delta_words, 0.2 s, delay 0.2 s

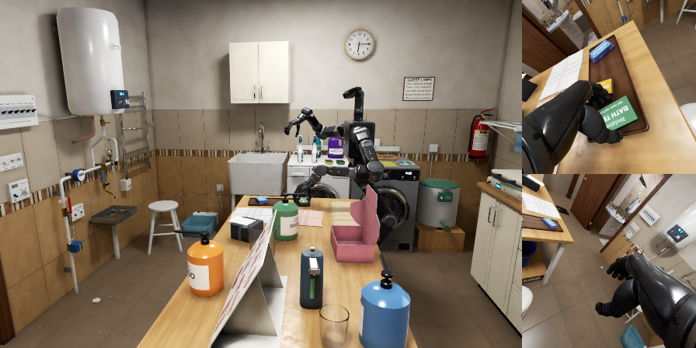R 239 324 2712, -22 97 -13, -83 -26 -49, 64, tips 15 7 124, 21 87 125, 4 86 125, -12 88 121, -27 89 109. L 251 653 2078, -3 99 12, 99 1 12, 70, tips 15 -4 124, 21 -88 125, 4 -89 125, -13 -89 121, -27 -89 109. Base. Camera 1537, 0 23 97, 100 1 0

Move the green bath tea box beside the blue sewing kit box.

R left 1 near 1t500500500i500501500m500500500r500500500l499500500 L left 5 up 3 near 1 tipaway 0 close 2t500497500i500501500m500500500r500501500l499498499 B500500500
